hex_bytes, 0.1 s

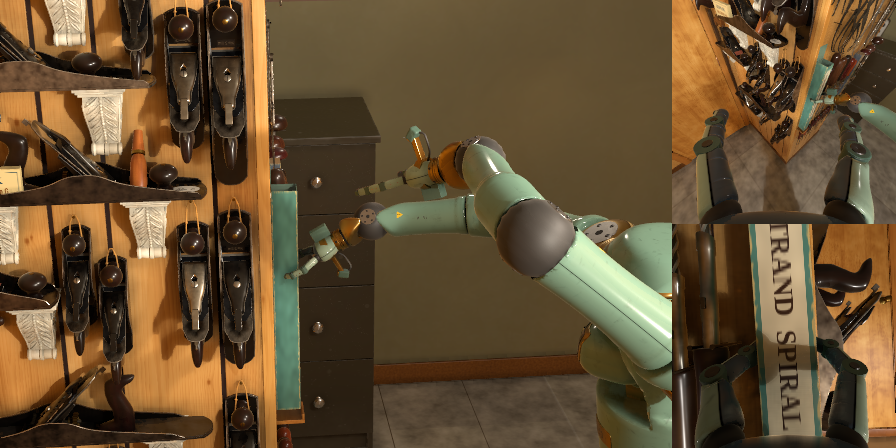R -89 798 1813, -86 50 -9, 11 0 -99, 30, tips 0 -19 94, 0 22 95. L 64 528 1507, -72 37 58, 63 1 78, 83, tips 0 50 96, 0 -49 97. Camera 949, 0 36 93, 100 0 0

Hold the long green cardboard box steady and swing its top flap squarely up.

83E7FC821800800800D178008008008008008008008047FB800800800000800800800800800800
